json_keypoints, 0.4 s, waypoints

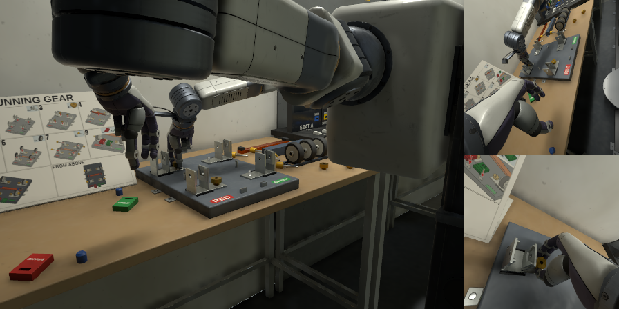R 641 56 870, 0 0 -100, 88 -47 0, 18, tips 10 29 123, 24 61 125, 6 63 125, -10 43 56, -22 42 51. L 363 348 999, 0 0 -100, -58 81 0, 54, tips 15 -12 124, 24 -82 126, 6 -81 126, -10 -41 66, -21 -39 59. Base. Camera -186 694 1164, 66 -71 -25, -73 -68 -2
{"right": {"points": [640.8, 55.4, 990.2, 624.5, 64.8, 870.2, 658.1, 46.8, 870.3], "thumb": [10.0, 29.4, 123.5], "index": [24.0, 61.5, 124.7], "middle": [5.9, 63.5, 125.1], "ring": [-9.8, 42.7, 55.8], "little": [-22.0, 41.6, 50.8]}, "left": {"points": [363.2, 348.1, 1119.5, 341.6, 377.8, 999.3, 384.9, 317.4, 999.6], "thumb": [14.8, -12.1, 124.4], "index": [23.8, -81.8, 125.5], "middle": [6.3, -81.1, 125.7], "ring": [-9.7, -40.5, 65.7], "little": [-21.5, -39.4, 59.1]}, "base": [0.0, 0.0, 0.000]}

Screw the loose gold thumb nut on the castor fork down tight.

{"right": {"points": [639.6, 54.6, 992.2, 630.2, 61.7, 872.2, 649.5, 47.2, 872.3], "thumb": [21.6, 60.2, 110.6], "index": [21.7, 48.4, 119.4], "middle": [5.5, 47.2, 117.8], "ring": [-10.0, 41.9, 56.7], "little": [-21.7, 41.6, 50.7]}, "left": {"points": [362.2, 347.3, 1121.2, 340.7, 377.1, 1001.1, 384.1, 316.6, 1001.3], "thumb": [14.8, -11.6, 124.5], "index": [23.7, -82.2, 125.7], "middle": [6.3, -81.0, 125.7], "ring": [-9.7, -40.6, 65.0], "little": [-21.4, -39.5, 59.2]}, "base": [0.0, 0.3, 0.000]}
